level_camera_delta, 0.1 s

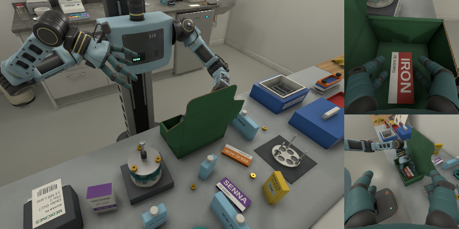R -124 290 520, 81 58 14, 13 7 -99, 112, tips 19 -66 131, 19 66 131, -19 66 131, -19 -66 131. L 82 578 509, -59 71 -39, -55 0 84, 66, tips 19 41 131, 19 -41 131, -19 -38 131, -19 38 131. Base. Camera 1430, 2 68 73, 100 -3 0

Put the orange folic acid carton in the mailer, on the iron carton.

R500500500t500500500i500500500m500500500r500500500 L500500500500500500501t500500500i500500500m500498500r500502500
